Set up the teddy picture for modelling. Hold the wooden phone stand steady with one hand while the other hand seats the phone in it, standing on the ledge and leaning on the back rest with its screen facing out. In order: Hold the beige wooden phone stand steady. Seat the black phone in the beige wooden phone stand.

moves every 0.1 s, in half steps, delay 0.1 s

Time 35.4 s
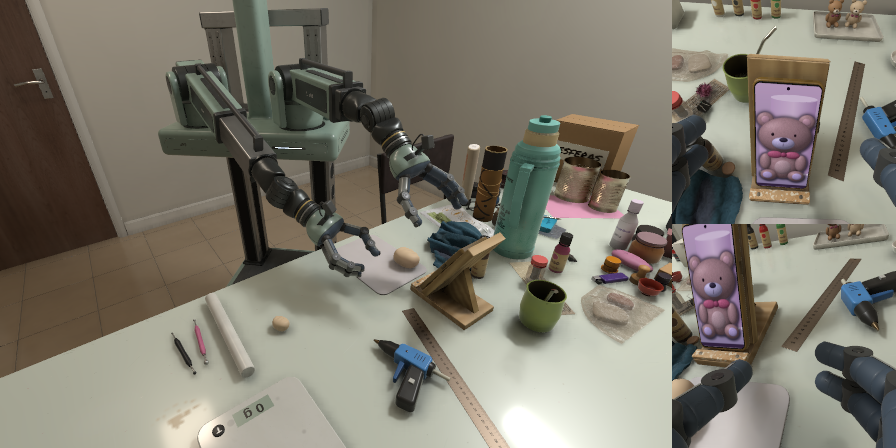C531 R512614406574541447437516424045t500469646i512530647m488530647e454582459 L551586411545563437419500442110t500564645i512437647m488437647e512547472

hold
hold
hold
hold
hold
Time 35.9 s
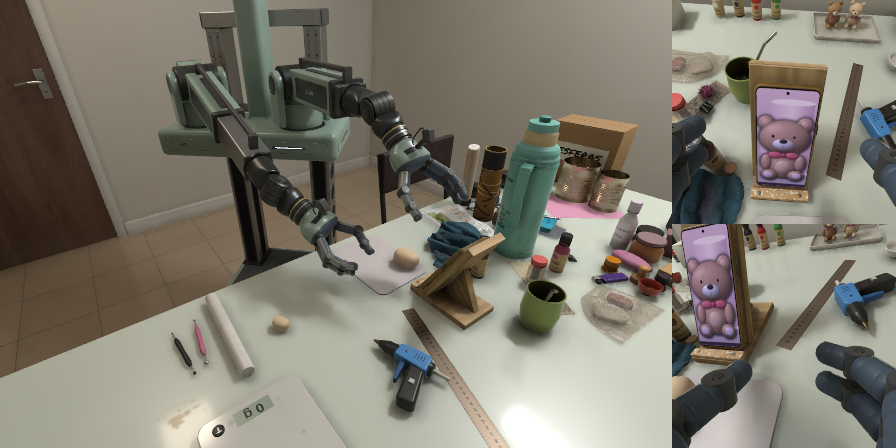C531 R511614406574541447437516424045t500469646i512530647m488530647e453581459 L551585411545563437419500442110t500564645i512437647m488437647e512547472

hold
hold
hold
hold
hold
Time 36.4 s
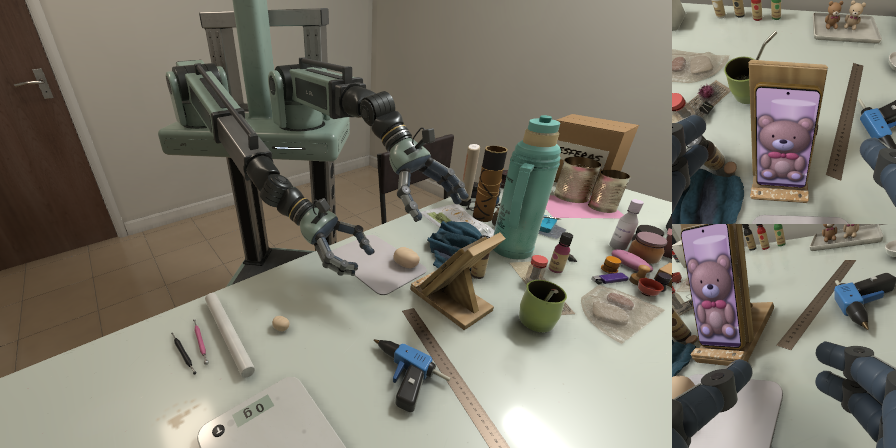C531 R511614406574541447437516424045t500469646i512530647m488530647e453581459 L551585411545563437419501442110t500564645i512437647m488437647e512547472

done
